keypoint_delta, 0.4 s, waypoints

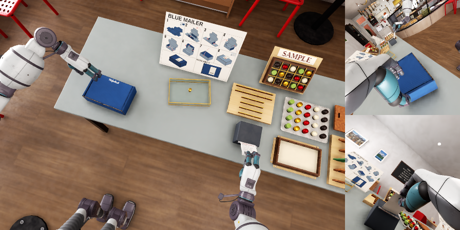R 382 982 103, 31 56 77, 15 -83 54, 0, tips 21 48 152, 29 63 155, 6 66 153. L -413 995 516, 8 100 -4, -93 9 36, 69, tips 21 -13 153, 30 -103 155, 6 -103 154. Base. Camera 1936, 2 96 29, 100 -2 0

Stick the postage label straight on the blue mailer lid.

R501498500500502500500502500t502514495i500489495m500496498 L500500500496500500505499497t500500500i500499499m500500500 B500500500
